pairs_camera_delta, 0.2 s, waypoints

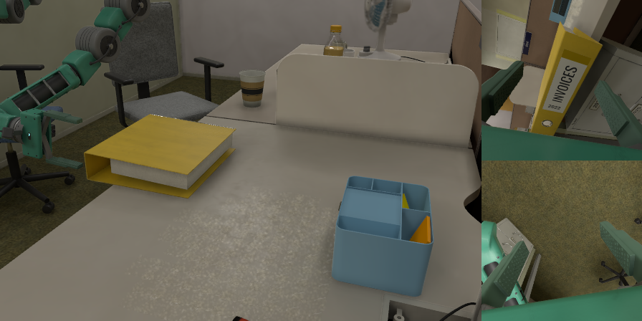R -783 -258 1214, 0 91 42, -76 -27 59, 104. L -396 -42 1078, 94 22 -24, -12 92 37, 104. Base. Camera 475, 0 -91 -42

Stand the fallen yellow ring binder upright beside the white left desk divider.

R: position x=+0 y=+0 z=+0 rotation rx=+0.0 ry=+0.0 rz=-0.1 | L: position x=-3 y=+25 z=-3 rotation rx=+2.4 ry=+3.6 rz=-3.7
